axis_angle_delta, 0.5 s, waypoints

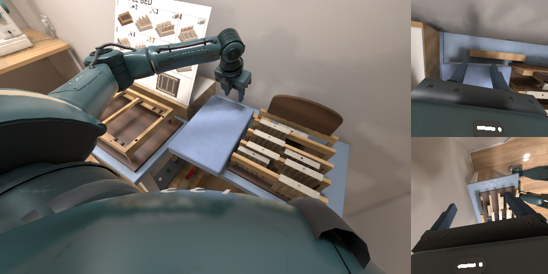R 548 -258 350, 0 0 -100, -100 0 0, 110. L 576 208 90, 33 -5 -94, -13 -99 0, 50. Base. Head 31 52. Camera 94 39 468, 53 32 -78, 52 -85 0

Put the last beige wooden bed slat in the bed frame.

right position: 0.0 0.0 0.0
left position: 0.9 -1.4 0.3; rotation: 0.00 0.14 -0.99 15.8; gripper: 3.0
base: 0.0 0.0 0.0
